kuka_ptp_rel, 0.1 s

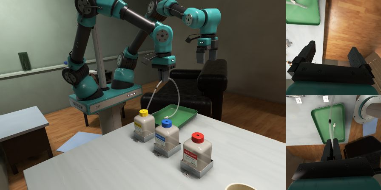R joints -24 39 93 -22 59 -57, 638 -67 219, -1 -1 -100, -100 -7 1, 5. L joints -15 42 73 -20 72 19, 717 172 275, 0 0 -100, 7 100 0, 94. Camera 1158 -673 433, -70 63 -34, 69 72 -7

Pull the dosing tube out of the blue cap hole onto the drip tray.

R: PTP_REL {A1 -0.64, A2 2.70, A3 -2.24, A4 0.68, A5 0.95, A6 0.37}
R: GRIP(0.0)
